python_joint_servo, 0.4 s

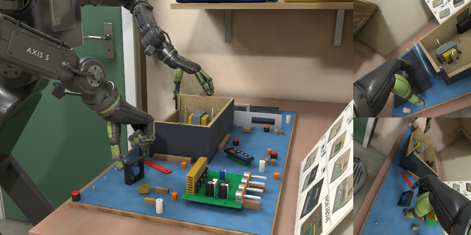R joints 79 83 -116 129 58 -25 -9, 332 -255 66, 16 -8 -98, 47 88 0, 43, tips 15 7 125, 15 86 126, 6 43 74, -10 40 66, -21 39 59. L joints 87 69 -124 129 9 -48 90, 420 237 90, 17 -4 -98, -97 17 -18, 96, tips 15 12 123, 21 -106 124, 4 -106 125, -13 -107 122, -28 -104 102. Torso joints 443. Base. Camera 517 -1015 390, -11 95 -29, 99 12 -1
right.servo_j([1.380, 1.446, -2.027, 2.248, 1.013, -0.434, -0.150])
right.gripper.move(0.043)
right.move_thumb(0.015, 0.007, 0.125)
right.move_index(0.015, 0.086, 0.126)
right.move_middle(0.006, 0.043, 0.074)
right.move_ring(-0.010, 0.040, 0.066)
right.move_little(-0.021, 0.039, 0.059)
left.servo_j([1.517, 1.198, -2.158, 2.255, 0.153, -0.842, 1.573])
left.gripper.move(0.096)
left.move_thumb(0.015, 0.012, 0.123)
left.move_index(0.021, -0.106, 0.124)
left.move_middle(0.004, -0.106, 0.125)
left.move_ring(-0.013, -0.107, 0.122)
left.move_little(-0.028, -0.104, 0.102)
torso.move(0.443)
base.move(0.000, 0.000, 0.000)

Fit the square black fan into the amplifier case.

right.servo_j([1.370, 1.441, -2.028, 2.240, 0.996, -0.424, -0.140])
right.gripper.move(0.038)
right.move_thumb(0.015, 0.011, 0.125)
right.move_index(0.015, 0.082, 0.126)
right.move_middle(0.006, 0.043, 0.075)
